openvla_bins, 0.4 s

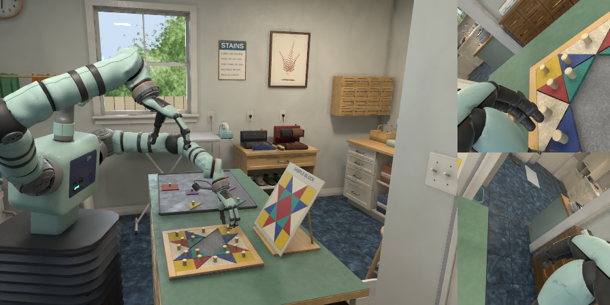R -144 -24 791, -1 97 23, 91 10 -39, 81, tips 13 -10 103, 18 89 104, 3 90 105. L -2 245 1125, 2 98 18, -64 -13 76, 32, tips 13 -17 104, 20 -62 105, 5 -62 105. Base. Camera 1447, 1 -97 -23

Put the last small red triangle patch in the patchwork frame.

128 128 128 128 128 128 255 128 128 128 128 128 128 128 128 128 125 97 195 130 63 114 102 128 128 128 128 128 128 128 128 128 128 128 128
